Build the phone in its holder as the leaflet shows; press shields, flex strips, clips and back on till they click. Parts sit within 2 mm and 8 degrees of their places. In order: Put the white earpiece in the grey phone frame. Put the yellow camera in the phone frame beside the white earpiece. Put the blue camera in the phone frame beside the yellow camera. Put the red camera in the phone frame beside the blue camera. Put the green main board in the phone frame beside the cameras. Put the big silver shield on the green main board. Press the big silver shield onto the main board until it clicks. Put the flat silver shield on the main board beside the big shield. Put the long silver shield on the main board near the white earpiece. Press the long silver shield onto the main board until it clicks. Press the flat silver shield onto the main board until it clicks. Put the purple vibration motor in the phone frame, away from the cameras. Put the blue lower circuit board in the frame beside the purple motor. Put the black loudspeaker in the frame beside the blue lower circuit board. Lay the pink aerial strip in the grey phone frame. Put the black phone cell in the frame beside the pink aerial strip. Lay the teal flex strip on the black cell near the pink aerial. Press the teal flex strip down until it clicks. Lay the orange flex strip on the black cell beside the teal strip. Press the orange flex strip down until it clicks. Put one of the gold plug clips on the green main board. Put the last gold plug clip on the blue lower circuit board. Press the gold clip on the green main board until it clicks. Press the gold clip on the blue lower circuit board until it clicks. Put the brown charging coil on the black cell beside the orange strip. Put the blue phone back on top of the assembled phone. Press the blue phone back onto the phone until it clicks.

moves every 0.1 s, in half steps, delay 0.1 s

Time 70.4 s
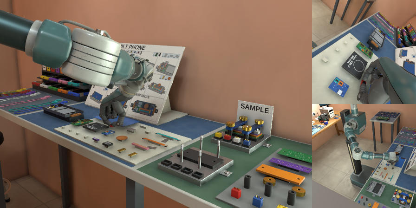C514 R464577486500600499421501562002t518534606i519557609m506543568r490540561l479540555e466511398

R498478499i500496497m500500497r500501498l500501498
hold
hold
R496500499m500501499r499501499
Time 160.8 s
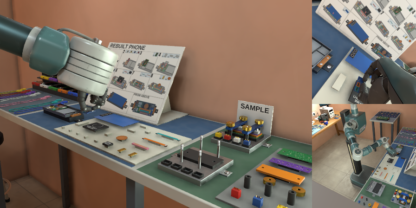C514 R445567494500600498568502573000t518535607i519555608m506545563r490543556l478542551e464516398

R419506582498502499500e462524608
R427510576e459520596
R440518561501502498500e459520575
R456528543e467520548
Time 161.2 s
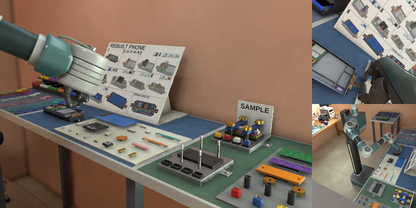C514 R429568511500600497569502572000t518535607i519555608m506545563r490543556l478542551e457521421

R472528523500502500500e477514527
R487514509
hold
hold
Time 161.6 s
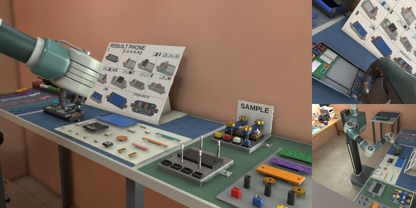C514 R424573515500600497570502572000t518535607i519555608m506545563r490543556l478542551e451523428

R498502499
R500506500502500501500
R500510500
R498510499
R496508501
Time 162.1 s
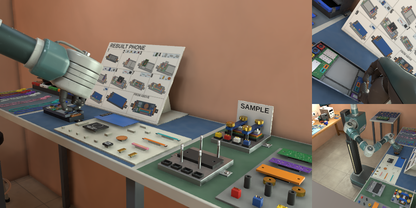C514 R425574515500600498570502572000t518535607i519555608m506545563r490543556l478542551e451524428

R498506501
hold
hold
hold
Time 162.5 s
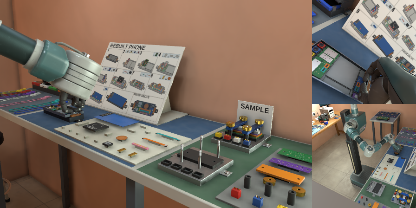C514 R425576516500600498570502572000t518535607i519555608m506545563r490543556l478542551e451525428

Rt500503498i500498499
Rt501500500i500499500
Rt500499500i500501500
Rt500498500i500502500
